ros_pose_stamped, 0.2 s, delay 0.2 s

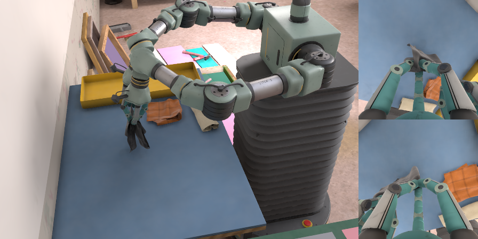R 658 17 168, 26 0 -96, -83 -51 -23, 1, tips 0 -6 146, 7 2 145, -10 6 147. L 657 123 168, 26 0 -97, 84 -49 23, 2, tips 0 10 146, 5 -4 147, -10 -4 146. Base. Camera 619 1151 961, -10 -78 -62, -98 16 -5
right_pose: {position: {x: 0.6576, y: 0.0170, z: 0.1681}, orientation: {x: -0.861, y: 0.490, z: -0.116, w: 0.066}}
right_gripper: {position: 0.0008}
right_thumb: {thumb_x: 0.0000, thumb_y: -0.0061, thumb_z: 0.1461}
right_index: {index_x: 0.0068, index_y: 0.0017, index_z: 0.1454}
right_middle: {middle_x: -0.0102, middle_y: 0.0065, middle_z: 0.1468}
left_pose: {position: {x: 0.6568, y: 0.1225, z: 0.1681}, orientation: {x: 0.856, y: 0.500, z: 0.113, w: 0.068}}
left_gripper: {position: 0.0016}
left_thumb: {thumb_x: 0.0000, thumb_y: 0.0097, thumb_z: 0.1458}
left_index: {index_x: 0.0045, index_y: -0.0038, index_z: 0.1467}
left_middle: {middle_x: -0.0102, middle_y: -0.0037, middle_z: 0.1460}
base: {forward: 0.0000, left: 0.0000, turn_left: 0.000}

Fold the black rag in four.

right_pose: {position: {x: 0.6712, y: 0.0179, z: 0.1665}, orientation: {x: -0.861, y: 0.485, z: -0.131, w: 0.074}}
right_gripper: {position: 0.0080}
right_thumb: {thumb_x: 0.0000, thumb_y: 0.0098, thumb_z: 0.1369}
right_index: {index_x: -0.0126, index_y: -0.0077, index_z: 0.1317}
right_middle: {middle_x: 0.0112, middle_y: -0.0062, middle_z: 0.1321}
left_pose: {position: {x: 0.6706, y: 0.1227, z: 0.1614}, orientation: {x: 0.853, y: 0.500, z: 0.130, w: 0.073}}
left_gripper: {position: 0.0084}
left_thumb: {thumb_x: 0.0000, thumb_y: -0.0056, thumb_z: 0.1375}
left_index: {index_x: -0.0162, index_y: 0.0092, index_z: 0.1305}
left_middle: {middle_x: 0.0106, middle_y: 0.0058, middle_z: 0.1325}
base: {forward: 0.0001, left: 0.0000, turn_left: 0.000}
